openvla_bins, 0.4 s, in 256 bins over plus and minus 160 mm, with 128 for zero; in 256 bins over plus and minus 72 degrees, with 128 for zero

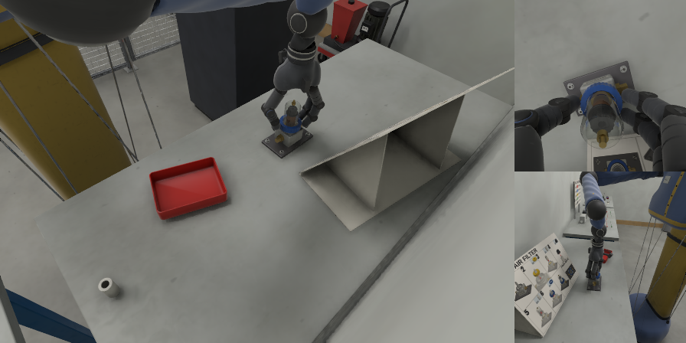R 87 -136 772, -3 62 78, 94 -25 24, 57, tips 0 -40 176, 15 39 178, -15 39 178. Camera 590, 4 -62 -78

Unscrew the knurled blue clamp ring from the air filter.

128 128 128 128 126 126 63 128 128 129 128 127 128 128 129 129
